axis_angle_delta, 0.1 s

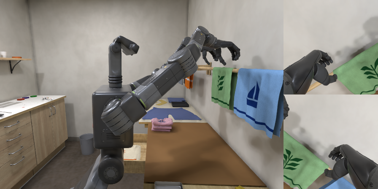R 618 79 1404, 44 -1 -90, 90 -3 44, 42, tips 15 18 124, 21 75 125, 4 76 126, -12 76 121, -28 77 109. L 661 333 1405, 43 -8 -90, -89 15 -44, 42, tips 15 -18 124, 21 -75 125, 4 -76 125, -13 -75 122, -28 -78 109. Base. Camera 40 -812 1390, 10 98 -18, 99 -11 -1

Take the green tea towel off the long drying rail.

right position: 0.9 0.1 -1.3; rotation: 0.03 0.85 0.52 1.9; gripper: 4.2; thumb: 0.0 0.0 0.0; index: 0.0 0.0 0.0; middle: 0.0 0.0 0.0; ring: 0.0 -0.1 0.0; little: 0.0 -0.1 0.0
left position: 0.9 -0.1 -1.4; rotation: 0.29 0.96 0.00 1.8; gripper: 4.2; thumb: 0.0 0.0 0.0; index: 0.0 0.0 0.0; middle: 0.0 0.0 0.0; ring: 0.0 0.0 0.0; little: 0.0 0.0 0.0
base: 0.0 0.0 0.0
